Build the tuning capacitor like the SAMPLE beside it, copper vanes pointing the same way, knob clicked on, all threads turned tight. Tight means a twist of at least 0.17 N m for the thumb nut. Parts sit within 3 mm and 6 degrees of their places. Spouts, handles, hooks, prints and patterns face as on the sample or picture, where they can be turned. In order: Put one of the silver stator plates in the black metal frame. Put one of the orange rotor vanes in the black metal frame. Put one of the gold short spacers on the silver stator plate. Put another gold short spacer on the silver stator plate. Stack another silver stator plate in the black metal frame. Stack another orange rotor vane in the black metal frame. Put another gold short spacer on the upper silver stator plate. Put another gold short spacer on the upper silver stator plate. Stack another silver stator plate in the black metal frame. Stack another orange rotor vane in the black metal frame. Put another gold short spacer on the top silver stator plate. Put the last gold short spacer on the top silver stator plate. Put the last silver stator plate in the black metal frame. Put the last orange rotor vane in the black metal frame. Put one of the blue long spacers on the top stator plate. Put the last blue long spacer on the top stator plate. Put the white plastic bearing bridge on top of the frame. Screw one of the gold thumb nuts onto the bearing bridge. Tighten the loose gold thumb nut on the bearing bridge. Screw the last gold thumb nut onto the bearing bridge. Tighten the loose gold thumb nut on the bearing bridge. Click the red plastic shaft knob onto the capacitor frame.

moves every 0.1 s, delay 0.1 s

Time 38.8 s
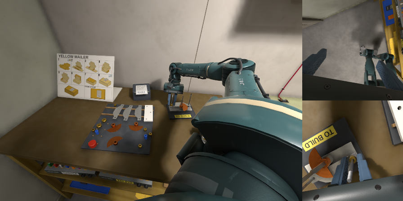C536 R531618395496598480402501521021e572545343 L358542216500600500567500574110e403501157 E452537

R499459499
R497453496
R494456490499500500507
R486473476498502500500
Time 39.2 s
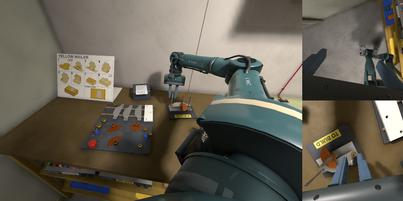C536 R530601394496598480402500521023e575543342 L358542216500600500567500574110e403501157 E452537

R477491464498506500500
R473504457496510501500
R473510456495512502500
R473514456494514502500
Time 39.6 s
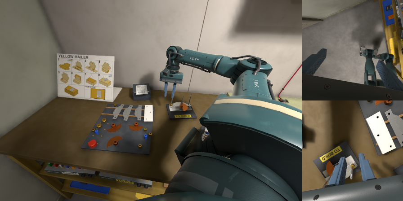C536 R521598379493597477405500531028e579545338 L358542216500600500567500574110e403501157 E452537

R473515457494514502500
R473516457495514502500
R474517457495514503500
R475519458495514503500
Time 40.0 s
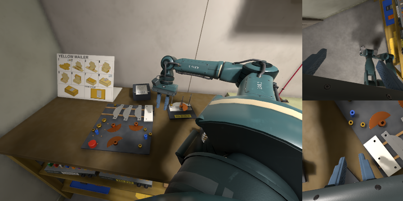C536 R509604361485595473413501549028e582546336 L358542216500600500567500574110e403501157 E452537

R475521461496513503500
R479523467497509502500
R485522475498504501500
R491518486
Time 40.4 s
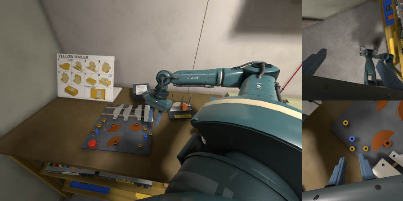C536 R500613346478593471422501562028e581546337 L358542216500600500567500574110e403501157 E452537

R496513493
R499506498
hold
hold
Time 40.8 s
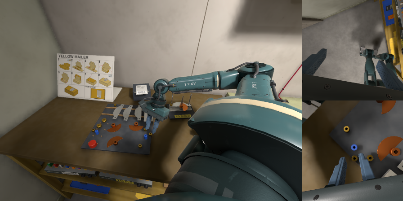C536 R498617343477593471422501562028e581547338 L358542216500600500567500574110e403501157 E452537

hold
hold
R500500501
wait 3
R500504500
R500508500
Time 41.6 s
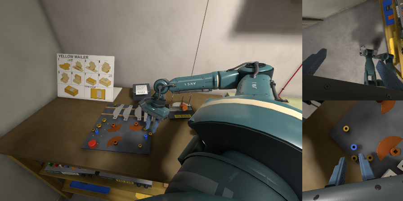C536 R498618343477593471422501562028e580547338 L358542216500600500567500574110e403501157 E452537

R500511500
R499512500
R500512500
R500511500500501501500
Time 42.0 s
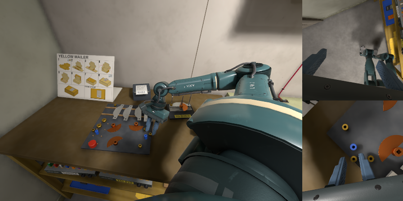C536 R498622343477593470422501562028e579547339 L358542216500600500567500574110e403501157 E452537

R500508500
R500506500
hold
hold
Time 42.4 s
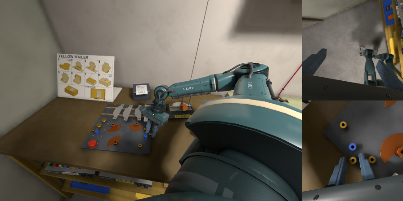C536 R498626343476593471422500563028e579548339 L358542216500600500567500574110e403501157 E452537

hold
R500500500500500500479
hold
hold
hold
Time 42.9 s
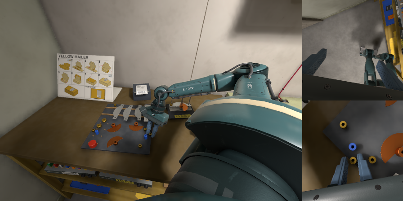C536 R498626343476593471422500563014e579548339 L358542216500600500567500574110e403501157 E452537

hold
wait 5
R499500500
hold
hold
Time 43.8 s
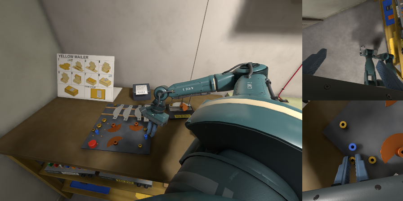C536 R498626343476593471422500563013e579548339 L358542216500600500567500574110e403501157 E452537

hold
R500493499
R502484501
R509474508500501500500
R518468516500503500500
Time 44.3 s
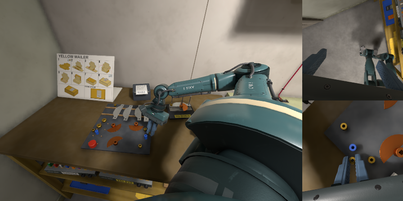C536 R498621343476593471422500563013e581547337 L358542216500600500567500574110e403501157 E452537

R527469525500508500500
R534475530500512500500
R537480533500516500500
R537483533500518500500e519502478
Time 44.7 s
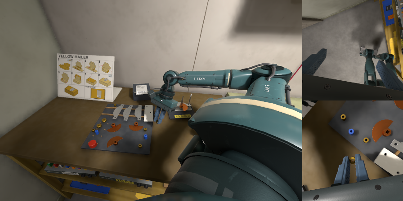C536 R511609354472593474431500573013e591546328 L358542216500600500567500574110e403501157 E452537

R538485534500520499500e515504482
R538486534500520499500e512504485
R538487535500520500500e509502488
R538487535500519500500e507503490
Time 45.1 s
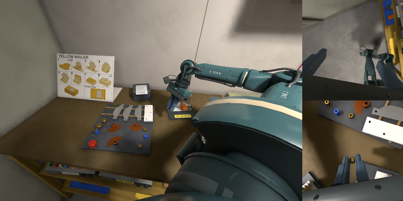C536 R527603369467593483455500589013e596548321 L358542216500600500567500574110e403501157 E452537

R539488535500520500500
R538489534500519500500
R538491534500518499500
R537493534500515499500
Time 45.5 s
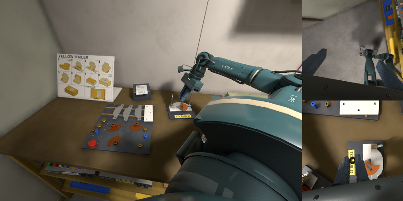C536 R543598383463593493482500598013e597548320 L358542216500600500567500574110e403501157 E452537

R533496531500510500500
R527499526501505500500
R518503517
R510506509
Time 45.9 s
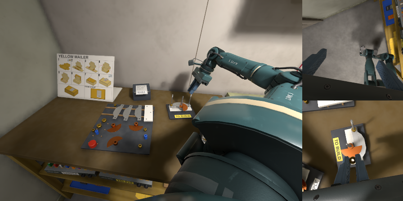C536 R556596395462593498495500600013e595547323 L358542216500600500567500574110e403501157 E452537

R504505503
R501502501
hold
hold
R500501500
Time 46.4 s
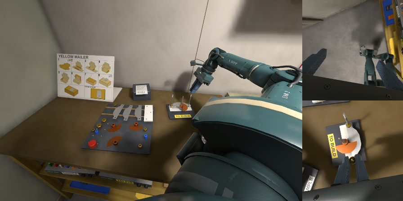C536 R558598397463593498494500600013e595547324 L358542216500600500567500574110e403501157 E452537

R500502500
R500503500
R500504500
R500505500
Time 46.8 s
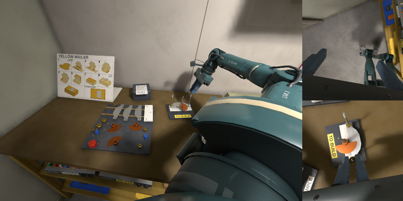C536 R558599397463593498494500600013e595547324 L358542216500600500567500574110e403501157 E452537

R500506500
R500506500
R500505500
R500505500
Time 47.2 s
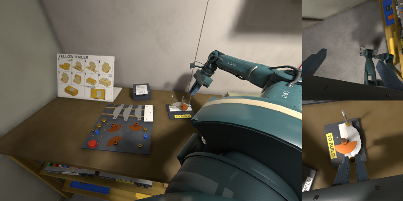C536 R558602397463593498494500600013e594547324 L358542216500600500567500574110e403501157 E452537

R500506500
R500506500
R500505500
R500505500500501500500
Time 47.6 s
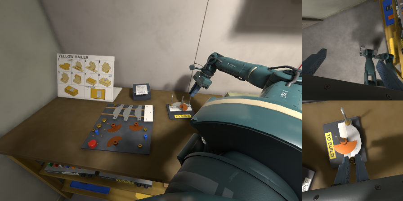C536 R558604396463593498494500600013e594547324 L358542216500600500567500574110e403501157 E452537

R500505500
R500504500
R500502500
hold
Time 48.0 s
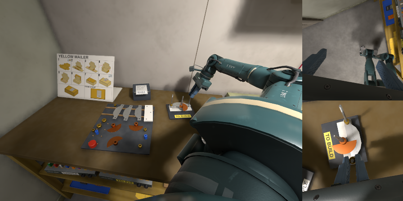C536 R558606396463593498495500600013e594547324 L358542216500600500567500574110e403501157 E452537

hold
R500506500
R500512500e498504502
R500517500
R500519500
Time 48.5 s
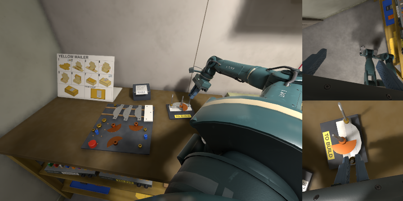C536 R558609397463593498495500600013e594548324 L358542216500600500567500574110e403501157 E452537

R500520500
R500519500
R500516500
R500513500
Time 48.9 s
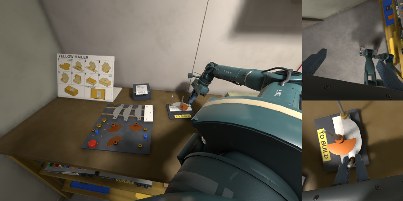C536 R558617396463593498495500600013e593548326 L358542216500600500567500574110e403501157 E452537

R500509500
R500506500
hold
hold
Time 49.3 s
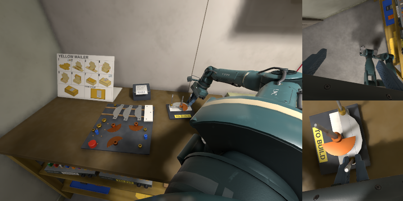C536 R558620396463593498495500600013e592548326 L358542216500600500567500574110e403501157 E452537

hold
R500500500500500500510
R500499500500500500508
R500492500
R500482500
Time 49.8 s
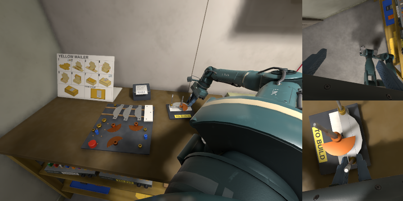C536 R558620396463593498495500600021e593547326 L358542216500600500567500574110e403501157 E452537

R500467500
R499455500
R494450499e503501496
R487452497500499500513e500502501
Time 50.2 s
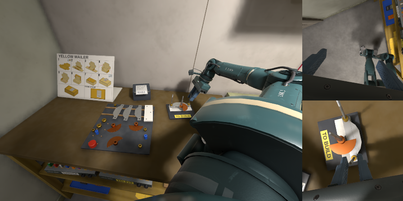C536 R558605396463593499495500600021e595547324 L358542216500600500567500574110e403501157 E452537

R472464493500497499500
R457478490500494498500
R448489488500489497500
R445495488500485496500
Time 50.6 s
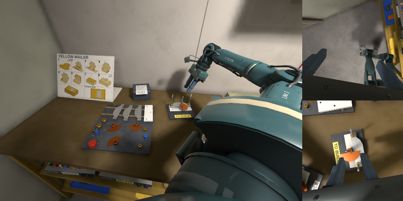C536 R544591394465594497489499599034e592546327 L358542216500600500567500574110e402501157 E452537

R446499487500482495500
R446500487501480495500
R446500488502479495500
R446500488503479495500
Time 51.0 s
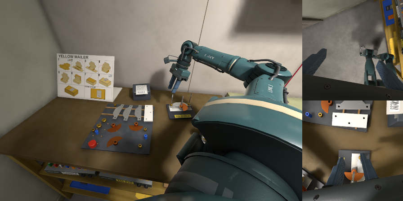C536 R521591388474596489463500593034e581545337 L358542216500600500567500574110e403501157 E452537

R445500487503479495500
R445500487503479495500e460494522
R446500488504479495500e457491521
R446500488504479496500e457494518
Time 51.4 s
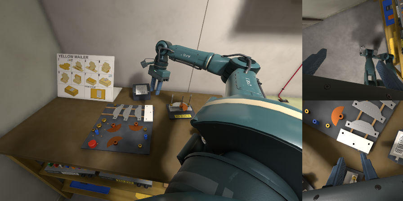C536 R498591383485598487436501577034e565542347 L358542216500600500567500574110e403500157 E452537

R446500487504479496500e454494515
R446501487505480496500e451495513
R446501488506480497500
R447505488505479498500
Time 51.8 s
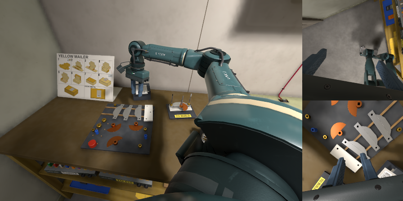C536 R475590378495599491416501555034e544540353 L358542216500600500567500574110e403500157 E452537

R449513488505479498500
R453522489505481498500
R462535491505484499500
R472543494504487500500
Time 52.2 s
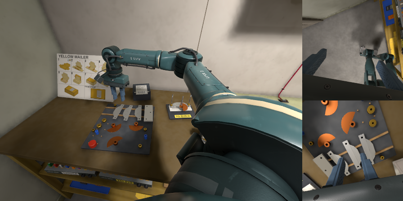C536 R454598373500600497404501528034e525543353 L358542216500600500567500574110e403501157 E452537

R484544496502492500500
R492539498501497500500
R498528500501499500500
R500518500
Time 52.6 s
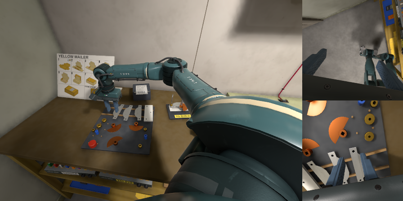C536 R448615372501600500402501518034e520550352 L358542216500600500567500574110e403501157 E452537

R500508500
hold
hold
hold
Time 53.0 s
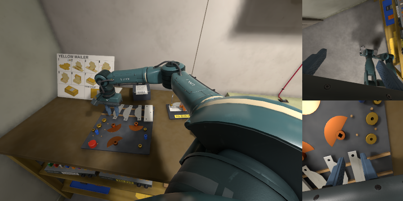C536 R448618372501600500402501518034e520551352 L358542216500600500567500574110e403501157 E452537

R500503500
R500508500
R501511500
R501512501500500501500
R500512501
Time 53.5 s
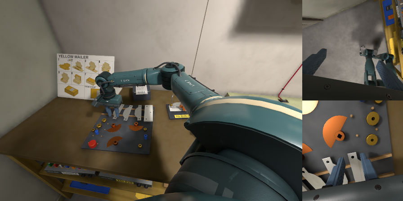C536 R448622372501600500402501518034e520552352 L358542216500600500567500574110e403501157 E452537

R500511501
R500508500
R500505500
R500503499
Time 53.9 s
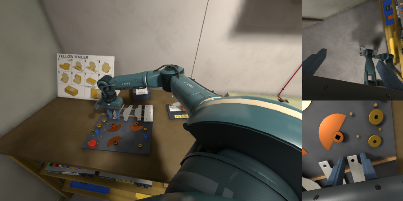C536 R448626372500600500402500518034e519554352 L358542216500600500567500574110e403501157 E452537

hold
R500500500
R500499501500500500476
hold
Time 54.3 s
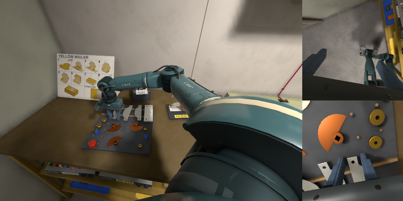C536 R448626372500600500402500518034e519554352 L358542216500600500567500574110e403501157 E452537

hold
hold
hold
hold
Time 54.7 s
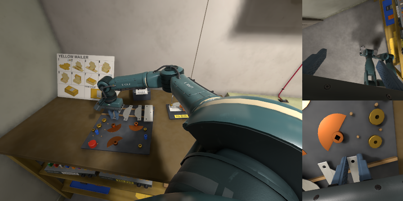C536 R448626372500600500402500518020e519554352 L358542216500600500567500574110e403501157 E452537

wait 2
R500492500
R502482500500501500500e503488502
R510468503500502500500
R521461506500505500500
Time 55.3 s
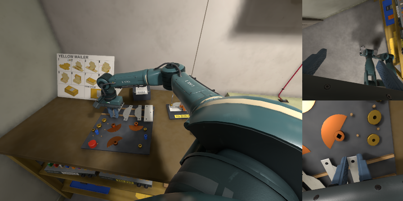C536 R450619372500600501402500519020e522550353 L358542216500600500567500574110e403501157 E452537

R534463510500513500500
R544470513499521500500
R549477514499526500500
R551483514500529499500
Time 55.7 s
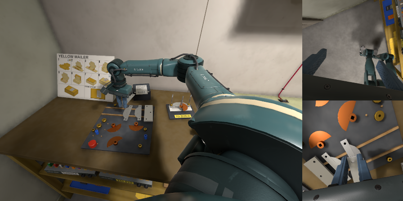C536 R467605377499600500410499545020e539544354 L358542216500600500567500574110e403501157 E452537

R553487515500531499500
R554490516500531499500
R554491516500531500500
R553492516500530500500
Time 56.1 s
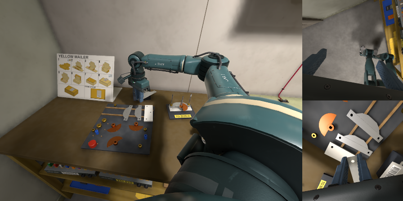C536 R489601384500600501439500579020e557544350 L358542216500600500567500574110e403501157 E452537

R553493516500530500500
R554494516500530499500
R555495515500528499500
R553496515500524500500
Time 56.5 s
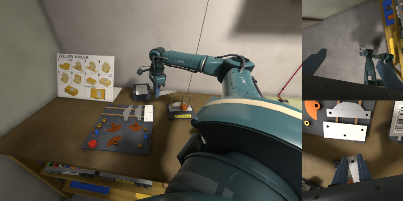C536 R512598390500600501478500598020e572544343 L358542216500600500567500574110e403501157 E452537

R548500514500517500500
R540504512500509500500
R527506508500503499500
R514507504
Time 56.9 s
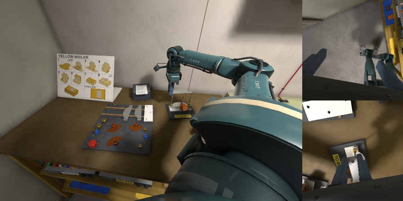C536 R529599395500600500495500600020e580545338 L358542216500600500567500574110e403501157 E452537

R505505502
R501502501500500500500
hold
hold
hold
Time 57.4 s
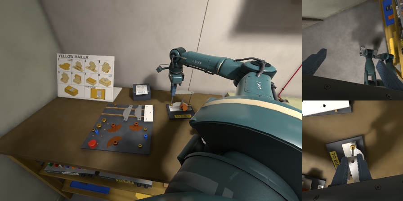C536 R530600395500600500495500600020e580545338 L358542216500600500567500574110e403501157 E452537

R499501500
R499503500500500501500
R500505500
R501505500
R500505500
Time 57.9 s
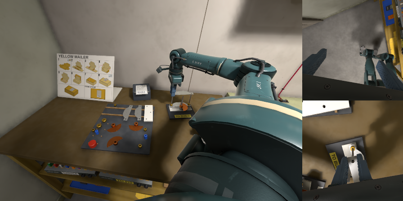C536 R530602395500600500495500600020e580545338 L358542216500600500567500574110e403501157 E452537

R500506500
R500506500
R500506500
R500506500
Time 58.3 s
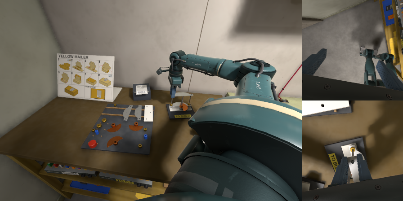C536 R530604395500600500495500600020e580546338 L358542216500600500567500574110e403501157 E452537

R500506500
R500505500
R500505500
R500505500
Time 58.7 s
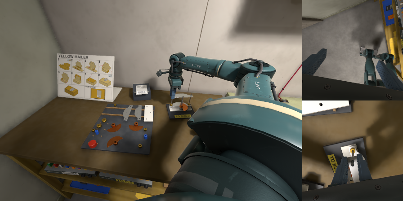C536 R530607395500600500495500600020e580546338 L358542216500600500567500574110e403501157 E452537

R499504500
hold
R500501500
hold
hold
